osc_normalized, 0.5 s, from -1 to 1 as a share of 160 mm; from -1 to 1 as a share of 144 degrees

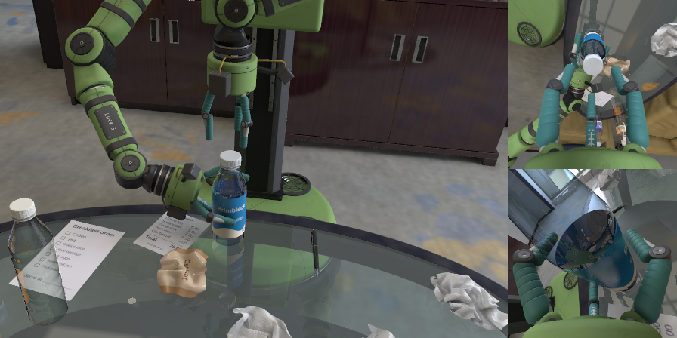R 443 5 72, 1 97 -26, 100 -1 0, 102. L 456 -17 243, 0 0 -100, 70 72 0, 62. Camera 1234 90 666, -84 -6 -54, -11 99 5

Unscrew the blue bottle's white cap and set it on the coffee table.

[0.001, 0.004, 0.000, 0.000, 0.000, 0.000, -0.53, 0.000, 0.000, 0.000, 0.000, 0.000, 0.000, -0.22]
